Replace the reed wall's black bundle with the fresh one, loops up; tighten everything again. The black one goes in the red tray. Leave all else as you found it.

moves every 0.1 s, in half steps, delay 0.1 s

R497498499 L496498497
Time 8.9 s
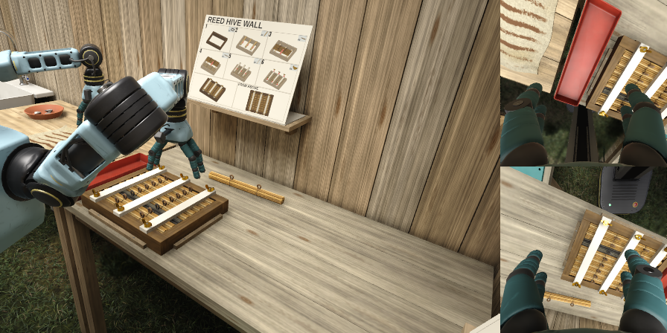C526 R457600451500600500403500524112t519434631i519566631m481566631r481434631e453541374 L379599525500600500597500475112t519566631i519434631m481434631r481566631e312556490

R497496499 L496496497
R497488499e501488502 L497488499e503490501
R496474497e501476502 L497476499e503478501
R498460496e501460502 L497462499e503462501
R498448496e501452502 L496448497e502452499
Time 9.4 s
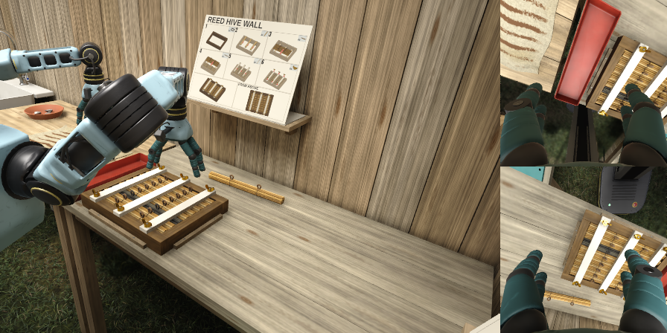C526 R457597451500600500403500524112t519434631i519566631m481566631r481434631e453538374 L379597525500600500597500475112t519566631i519434631m481434631r481566631e312553490

R497436499e499446503 L496436497e505444497
R497436499e499446503 L496436497e505444497
R497440499e499446503 L499440498e505448497
R496444497e501448502 L497444499e504450500
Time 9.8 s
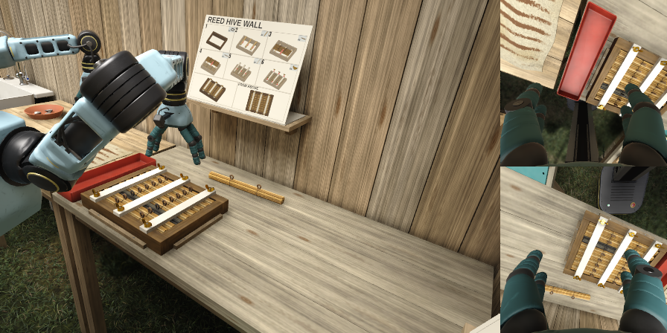C526 R457587451500600500403500524112t519434631i519566631m481566631r481434631e453528374 L379587524500600500597500475112t519566631i519434631m481434631r481566631e312544490

R496446497e501448502 L497446499e503450501
R496448497e501448502 L496448497e501450502
R497448499e501448502 L496448497e502448499
R497448499e502448504 L496450497e502450499
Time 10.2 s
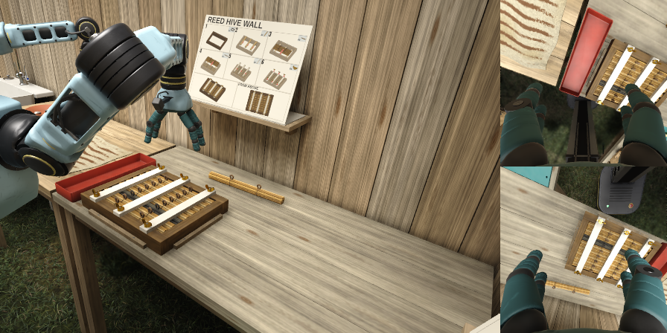C526 R456578451500600500403500524112t519434631i519566631m481566631r481434631e453520374 L379578525500600500597500475112t519566631i519434631m481434631r481566631e312535490

R497446499e502448504 L497448499e502450499
R498446496e501448502 L497448499e503450501
R498446496e501448502 L497446499e503448501
R496448497e501448502 L498448496e503448501
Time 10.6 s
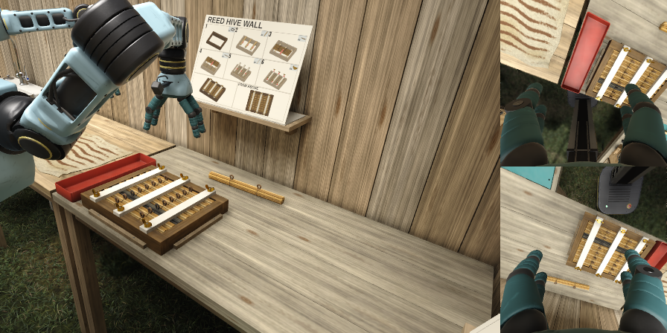C526 R457569451500600500403500524112t519434631i519566631m481566631r481434631e453511374 L379569525500600500597500475112t519566631i519434631m481434631r481566631e312526490

R497448499e502448504 L498446496e502448499
R497448499e502448504 L496448497e503450501
R497448499e502448504 L496448497e503450501
R496448497e501448502 L496448497e501450502
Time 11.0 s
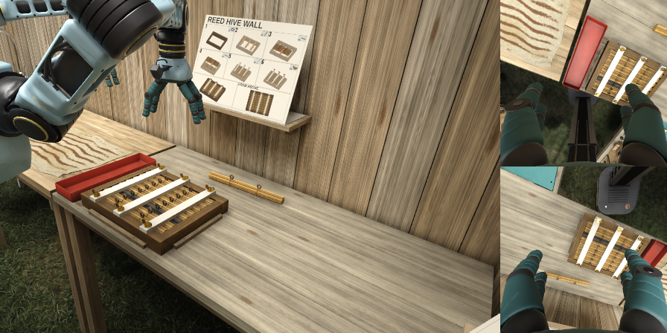C526 R457561451500600500403500524112t519434631i519566631m481566631r481434631e453502374 L380560524500600500597500475112t519566631i519434631m481434631r481566631e312517490

R496452497e501448502 L496452497e501450502
R496460497e504452503 L496460497e499454503
R496474497e504466503 L497474499e499470503
R497486499 L497488499
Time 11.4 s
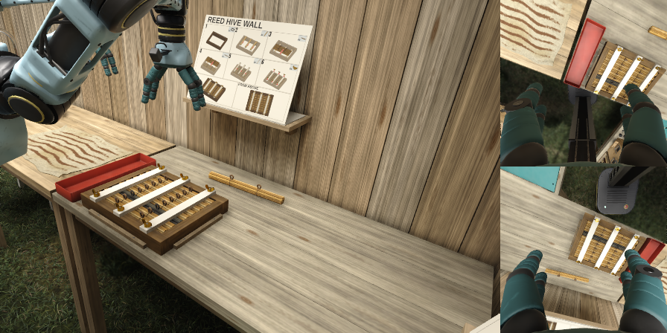C526 R456553451500600500403500524112t519434631i519566631m481566631r481434631e453494374 L379552524500600500597500475112t519566631i519434631m481434631r481566631e312509490

hold
hold
hold
hold
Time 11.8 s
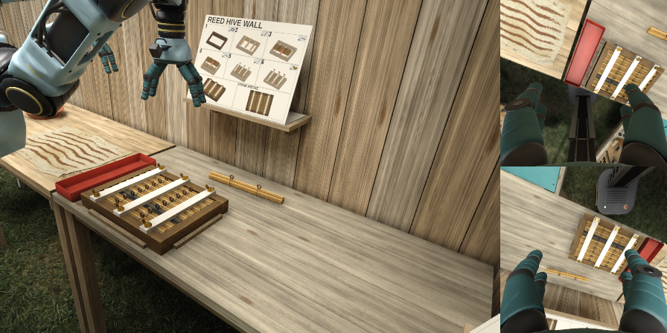C526 R457552451500600500403500524112t519434631i519566631m481566631r481434631e453493374 L380552525500600500597500475112t519566631i519434631m481434631r481566631e312509490

hold
R498500496500498500500
R503508494502492504500
R510522493505484506500
R515538490507472510500e529546482
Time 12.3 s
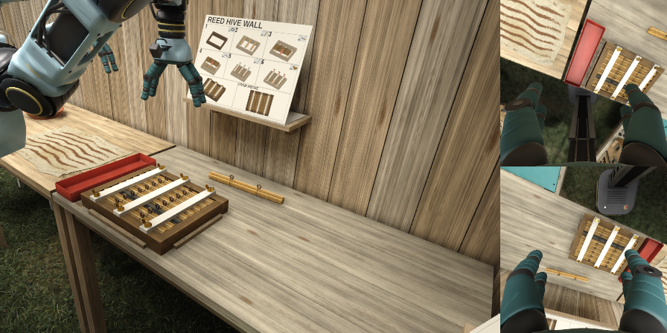C526 R457553451499600500402499522112t519434631i519566631m481566631r481434631e454495373 L379552525500600500597500475112t519566631i519434631m481434631r481566631e312509490

R515556490511458512500e540566481
R509576495513442516500e548584484
R496594505516426518500e553598493 L496498497
R475608517520410517500e557610506
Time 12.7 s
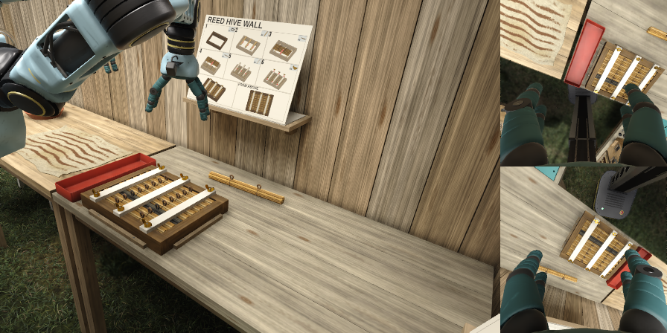C526 R460564450489599505401489496112t519434631i519566631m481566631r481434631e461508370 L380552524500600500597500475112t519566631i519434631m481434631r481566631e312509490

R451614531524394515500e559616526
R425616542528380510500e556620543
R401614552531366507500e553614567
R384604554532354501500e547600590
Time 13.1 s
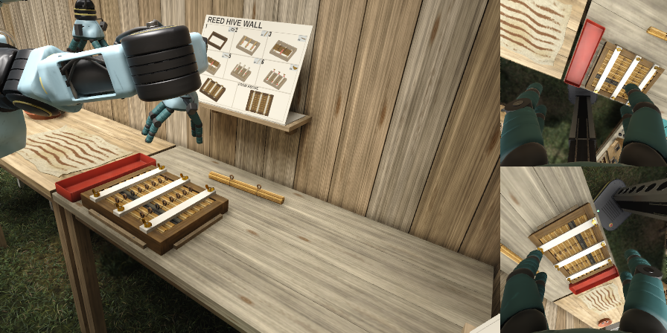C526 R451583455475597508424486437112t519434631i519566631m481566631r481434631e471528376 L380552524500600500597500475112t519566631i519434631m481434631r481566631e311509490

R373594551534346496500
R374582544535342489500e527560617
R383570532533344485500e516532620 Le504496500
R399560519530348480500e508510618
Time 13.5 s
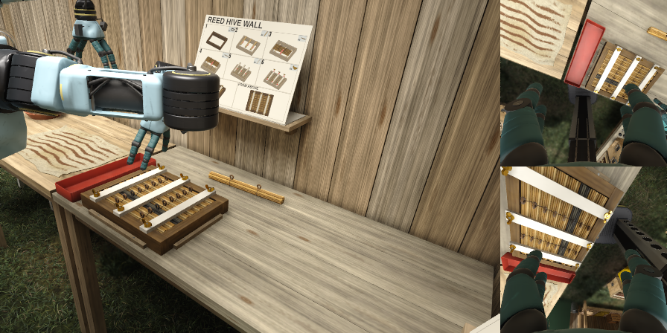C526 R431600464473596502503503400112t519434631i519566631m481566631r481434631e476539395 L380552525500600500597500475112t519566631i519434631m481434631r481566631e311509490

R421550510527354474500e500486611 Le506500499
R445544502521364471500e495474602 Le506504499
R467536497516386474500e489468583 Le507506501
R484528495511408474500e489466565
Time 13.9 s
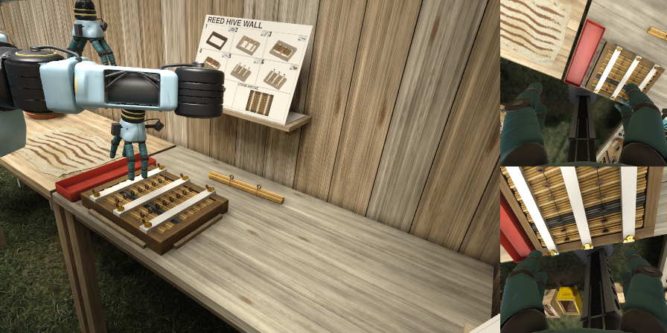C526 R419609466487599499577509437112t519434631i519566631m481566631r481434631e476537413 L379552525500600500597500475112t519566631i519434631m481434631r481566631e312509490

R495520494508428480500e488472547
R498512496505452484500e491480534
R499506498502472490500e497484520
R499500498
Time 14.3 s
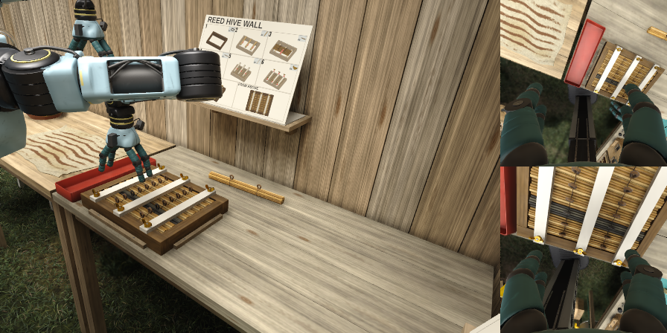C526 R418612465499600500596501473112t519434631i519566631m481566631r481434631e474533419 L379552524500600500597500475112t519566631i519434631m481434631r481566631e312509490

hold
hold
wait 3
R495498498
R494498497
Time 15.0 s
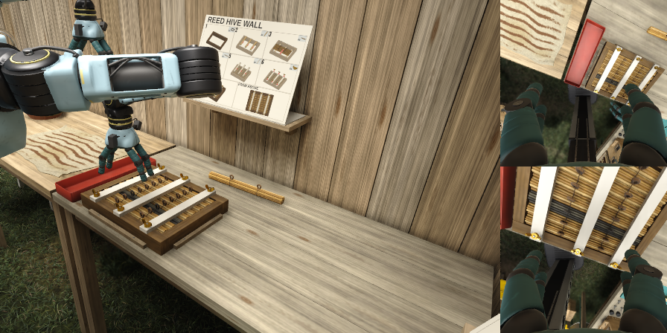C526 R418612465500600500597500476112t519434631i519566631m481566631r481434631e474532420 L379552525500600500597500475112t519566631i519434631m481434631r481566631e312509490

hold
hold
hold
R495502512 L483522480
R492508527 L466546461
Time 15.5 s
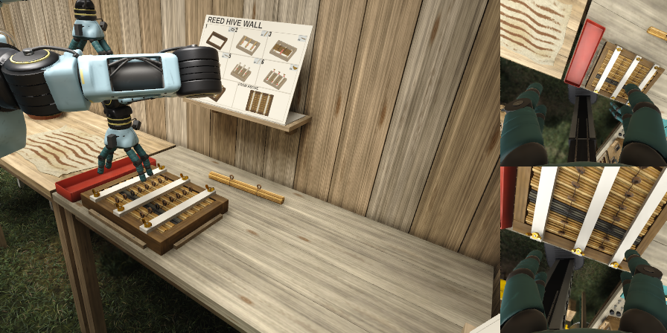C526 R418612465500600500597500476112t519434631i519566631m481566631r481434631e474532420 L379552524500600500597500475112t519566631i519434631m481434631r481566631e311509491

R487512545 L448576439
R484516556 L434594426
R482518568 L429606416
R481520576 L426610410e415522511
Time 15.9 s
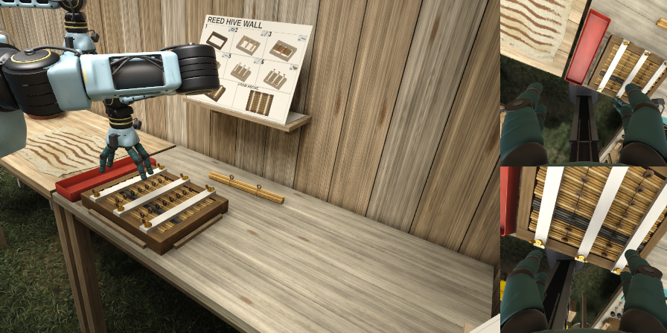C526 R416615473500600499597499476112t519434631i519566631m481566631r481434631e470532430 L372565515500600501597500475112t519566631i519434631m481434631r481566631e295512494

R483522579 L427612408
R481524580 L428612409
R482524582503500501500 L428612409
R481524580 L428612409
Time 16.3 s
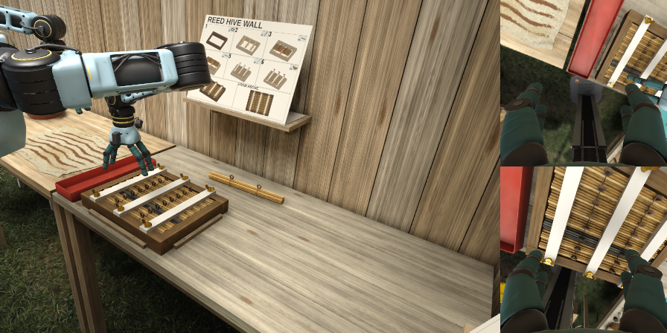C526 R413619487500600499597499476112t519434631i519566631m481566631r481434631e464534441 L360584500500600501597500475112t519566631i519434631m481434631r481566631e283516495

R481522580e456516557 L428612409
R480522578e454512554 L428612409
R483520575503500501500 L428612409e474540502
R485518566 L429610408
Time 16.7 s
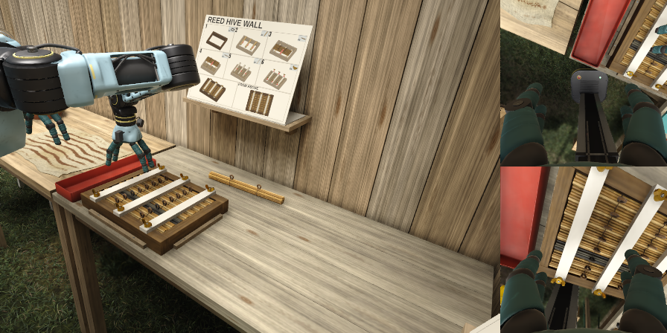C526 R410623500500600499597500476112t519434631i519566631m481566631r481434631e456536450 L348603485500600501597500475112t519566631i519434631m481434631r481566631e276523495

R488516558 L433602415
R490514550 L440594421
R491512543 L449578434
R493510533 L461560448
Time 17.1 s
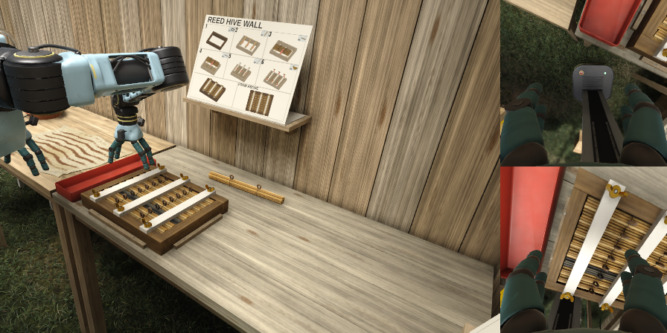C526 R408626511500600499597500476112t519434631i519566631m481566631r481434631e450539456 L337621471500600500597500475112t519566631i519434631m481434631r481566631e274531496

R495506521 L476536467
hold
L496504493
hold
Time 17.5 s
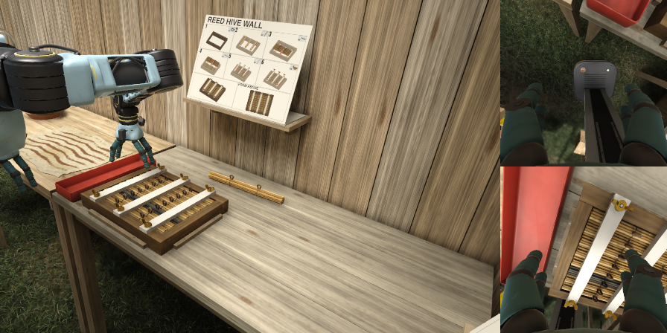C526 R407627514500600500597500476112t519434631i519566631m481566631r481434631e448540457 L333627466500600500597500475112t519566631i519434631m481434631r481566631e274534496

hold
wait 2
R501498497
R504498498
hold
